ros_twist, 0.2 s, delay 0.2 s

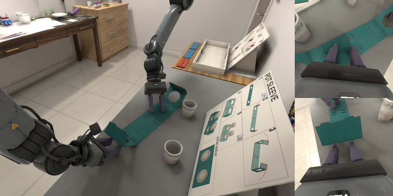R 219 -210 24, 4 82 -57, 100 -5 0, 37. L 214 54 21, 55 -47 -69, -65 -76 0, 40. Base. Camera 523 -430 513, -48 64 -60, 77 63 5

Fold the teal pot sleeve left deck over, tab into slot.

right_twist: {linear: {x: 0.000, y: 0.000, z: 0.000}, angular: {x: 0.00, y: 0.00, z: 0.00}}
right_gripper: {position: 0.037}
left_twist: {linear: {x: -0.002, y: 0.003, z: -0.001}, angular: {x: 0.00, y: 0.00, z: 0.00}}
left_gripper: {position: 0.040}
cmd_vel: {linear: {x: 0.000, y: 0.000}, angular: {z: 0.00}}
